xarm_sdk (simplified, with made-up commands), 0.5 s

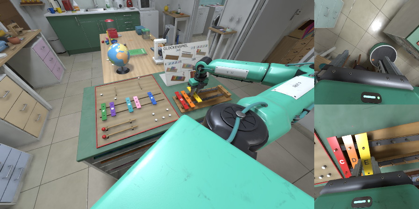R 302 -628 79, 0 -1 -100, -48 -88 1, 27. L 442 445 319, 0 0 -100, 0 -100 0, 110. Base. Head -46 48. Camera 106 -57 580, 46 -48 -75, -72 -69 0
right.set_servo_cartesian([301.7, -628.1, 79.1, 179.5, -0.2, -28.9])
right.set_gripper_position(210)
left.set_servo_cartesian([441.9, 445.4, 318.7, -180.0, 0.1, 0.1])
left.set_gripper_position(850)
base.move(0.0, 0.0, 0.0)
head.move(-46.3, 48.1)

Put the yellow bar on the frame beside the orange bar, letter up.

right.set_servo_cartesian([300.9, -627.3, 69.5, 180.0, -0.3, -28.9])
right.set_gripper_position(3)
left.set_servo_cartesian([442.0, 445.5, 318.6, -180.0, 0.0, 0.1])
